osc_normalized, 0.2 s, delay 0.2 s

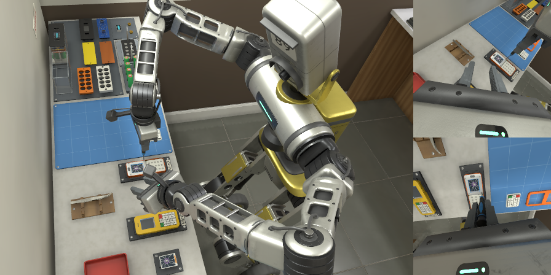R 415 -112 107, 0 0 -100, 3 -100 0, 16. L 461 43 139, 37 -67 -64, -88 -48 0, 34. Base. Camera 572 534 1006, -30 -54 -78, -93 34 12

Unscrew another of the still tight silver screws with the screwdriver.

[0.000, -0.008, 0.018, 0.009, 0.002, 0.363, 1.00, 0.000, 0.000, 0.000, 0.000, 0.000, 0.000, 0.38, 0.000, 0.000, 0.000]
